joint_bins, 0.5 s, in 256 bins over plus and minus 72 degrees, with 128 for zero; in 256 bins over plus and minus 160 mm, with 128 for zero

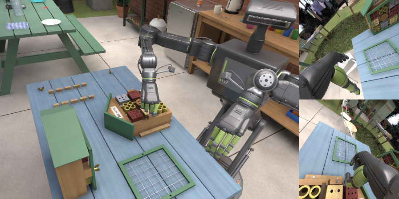R joints 102 59 -100 110 99 -51 -4, 469 -171 147, 0 1 -100, 59 81 1, 14, tips 17 27 106, 17 68 108, 6 44 74, -10 40 66, -22 39 60. L joints 108 45 -84 109 -105 87 -116, 501 162 267, 0 0 -100, -100 0 0, 96, tips 15 12 123, 21 -106 124, 4 -106 125, -13 -107 122, -28 -104 102. Torso joints 357. Base. Camera 1025 323 771, -59 -55 -60, -72 69 8

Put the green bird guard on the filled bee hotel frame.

126 84 125 97 105 131 175 11 130 139 126 130 116 125 128 127 126 128 128 126 128 128 127 128 128 128 129 128 128 128 255 128 128 128 128 128 128 128 128 128 128 128 128 128 128 128 130 128 128 128
